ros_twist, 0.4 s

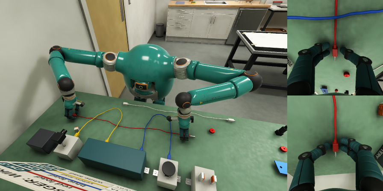R 414 -377 868, 8 -17 -98, 100 7 7, 25, tips 0 -21 145, 12 21 147, -12 21 147. L 397 290 868, 6 19 -98, -100 2 -6, 25, tips 0 21 145, 12 -21 146, -12 -21 147. Base. Camera 802 188 1499, -70 -20 -68, -24 97 -3

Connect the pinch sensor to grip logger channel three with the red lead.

right_twist: {linear: {x: 0.000, y: 0.000, z: 0.000}, angular: {x: 0.00, y: 0.00, z: 0.00}}
right_gripper: {position: 0.021}
right_thumb: {thumb_x: 0.000, thumb_y: 0.009, thumb_z: 0.000}
right_index: {index_x: 0.000, index_y: -0.012, index_z: 0.000}
right_middle: {middle_x: 0.000, middle_y: -0.011, middle_z: 0.000}
left_twist: {linear: {x: 0.000, y: 0.000, z: 0.000}, angular: {x: 0.00, y: 0.00, z: 0.00}}
left_gripper: {position: 0.021}
left_thumb: {thumb_x: 0.000, thumb_y: -0.008, thumb_z: 0.001}
left_index: {index_x: 0.000, index_y: 0.008, index_z: 0.002}
left_middle: {middle_x: 0.000, middle_y: 0.012, middle_z: 0.000}
cmd_vel: {linear: {x: 0.000, y: 0.000}, angular: {z: 0.000}}
